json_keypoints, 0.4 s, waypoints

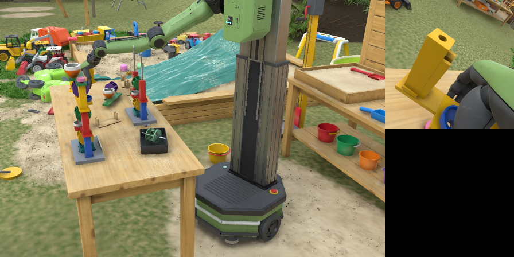R 608 -567 104, 3 3 -100, 46 -89 -1, 51, tips 16 11 124, 21 77 125, 3 77 125, -12 76 121. Base. Camera 1552 1247 776, -62 -66 -42, -73 68 1
{"arm": {"points": [603.9, -570.3, 223.9, 591.7, -535.7, 104.3, 624.3, -598.3, 103.7], "thumb": [15.6, 11.2, 124.3], "index": [20.5, 77.0, 125.2], "middle": [3.4, 76.6, 125.2], "ring": [-12.5, 76.0, 121.2]}, "base": [0.0, 0.0, 0.000]}

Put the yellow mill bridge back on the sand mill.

{"arm": {"points": [603.2, -570.4, 317.9, 594.4, -541.9, 198.3, 620.5, -591.6, 197.7], "thumb": [15.2, 34.4, 120.4], "index": [20.3, 64.1, 123.1], "middle": [3.8, 68.7, 123.3], "ring": [-12.2, 73.1, 120.7]}, "base": [0.1, 0.0, 0.000]}
